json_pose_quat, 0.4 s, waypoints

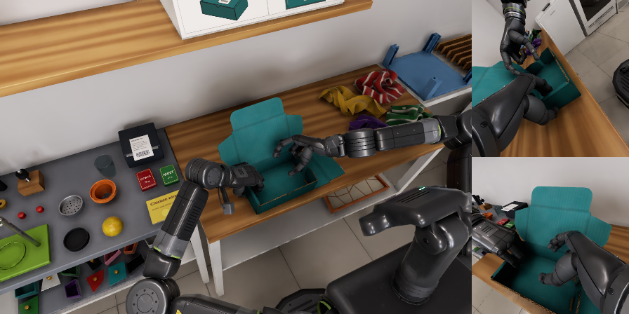R 505 25 99, -3 64 -77, 99 11 6, 59, tips 15 10 125, 23 84 125, 6 84 125, -10 40 66, -21 39 60. L 486 150 39, 5 -13 -99, -2 99 -14, 23, tips 16 -30 123, 23 -68 125, 6 -67 124, -10 -40 65, -21 -39 59. Base. Camera 96 376 833, 54 -25 -81, -40 -92 1
{"right": {"position": [0.505, 0.025, 0.099], "rotation": [0.236, -0.619, -0.707, -0.248], "gripper": 0.059, "thumb": [0.015, 0.010, 0.125], "index": [0.023, 0.084, 0.125], "middle": [0.006, 0.084, 0.125], "ring": [-0.010, 0.040, 0.066], "little": [-0.021, 0.039, 0.060]}, "left": {"position": [0.486, 0.150, 0.039], "rotation": [0.026, -0.012, 0.997, -0.068], "gripper": 0.023, "thumb": [0.016, -0.030, 0.123], "index": [0.023, -0.068, 0.125], "middle": [0.006, -0.067, 0.124], "ring": [-0.010, -0.040, 0.065], "little": [-0.021, -0.039, 0.059]}, "base": [0.000, 0.000, 0.000]}

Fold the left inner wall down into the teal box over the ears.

{"right": {"index": [0.023, 0.083, 0.125]}, "left": {"gripper": 0.029, "thumb": [0.015, -0.026, 0.124], "index": [0.024, -0.068, 0.126], "middle": [0.006, -0.068, 0.125], "ring": [-0.010, -0.041, 0.066]}}
